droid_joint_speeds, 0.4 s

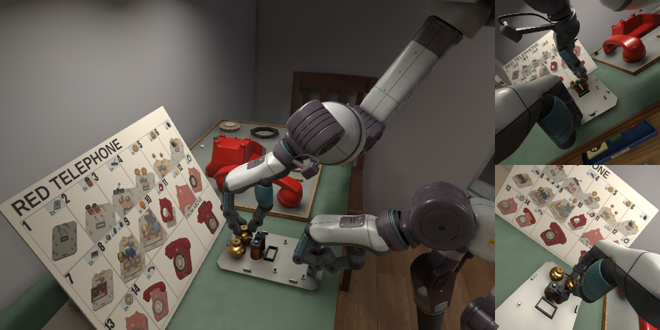R joints 43 13 -38 101 -10 -97 63, 712 -69 51, 4 -2 -100, 86 -50 5, 5, tips 19 43 153, 34 72 155, 9 66 153. L joints 34 40 -41 113 35 -45 10, 625 80 24, 20 -17 -96, -75 60 -27, 0, tips 30 -54 100, 25 -62 154, 8 -54 93. Torso joints 523. Base. Camera 924 523 503, -31 -84 -44, -94 34 1

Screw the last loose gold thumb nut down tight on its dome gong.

[0.00, 0.09, -0.01, 0.08, 0.14, 0.14, -0.19, 0.93, -0.003, -0.013, 0.001, -0.001, 0.009, 0.002, 0.000, 0.008, 0.001, 0.00, 0.00, 0.00, 0.00, 0.00, 0.00, 0.00, 1.00, 0.000, 0.000, 0.000, 0.000, 0.000, 0.000, 0.000, 0.000, 0.000, 0.000, 0.000, 0.000, 0.000]
